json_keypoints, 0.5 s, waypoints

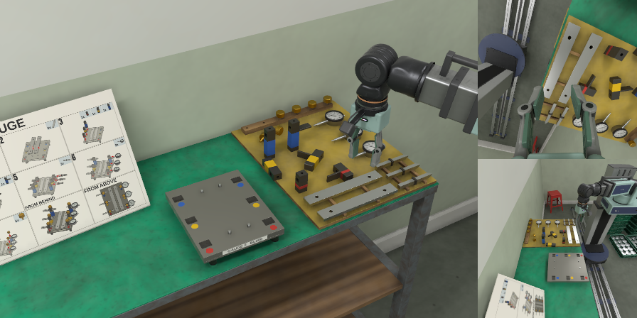R 313 -448 162, 0 0 -100, 41 -91 0, 42. Base. Camera 1013 339 926, -35 -72 -60, -89 45 -3
{"arm": {"points": [312.3, -448.6, 281.6, 300.0, -419.7, 161.6, 325.4, -476.7, 161.5]}, "base": [0.0, 0.0, 0.000]}

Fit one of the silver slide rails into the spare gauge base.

{"arm": {"points": [312.4, -447.7, 187.6, 312.5, -416.6, 67.6, 312.8, -479.1, 67.7]}, "base": [-0.2, 0.1, 0.000]}
